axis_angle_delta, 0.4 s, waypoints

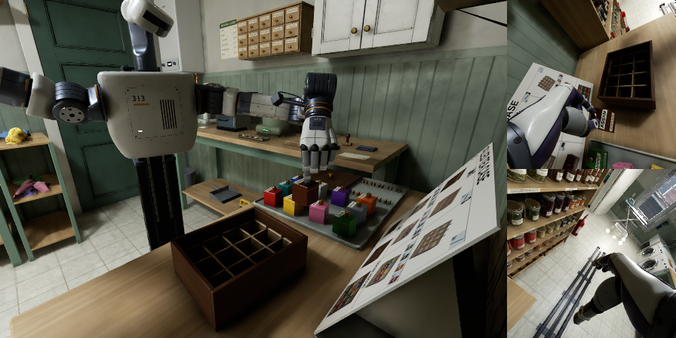R 445 -392 355, 0 0 -100, 42 -91 0, 96, tips 15 -12 123, 21 106 124, 4 106 125, -13 107 122, -28 104 102. L 590 240 180, -1 0 -100, -73 69 0, 1, tips 15 -35 124, 16 -58 126, 7 -44 67, -10 -41 59, -22 -40 54. Base. Camera 970 -127 376, -82 48 -32, 51 86 -1

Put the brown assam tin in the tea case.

right position: 0.0 0.0 0.0; rotation: 0.92 -0.34 0.18 0.1
left position: 5.1 -10.3 -1.9; rotation: 0.17 -0.14 -0.98 1.2; gripper: 0.0; thumb: 0.1 -0.7 -0.2; index: 0.1 0.7 -0.2; middle: 0.0 0.0 0.0; ring: 0.0 0.0 0.1; little: 0.0 0.0 0.1
base: 0.0 0.0 0.0
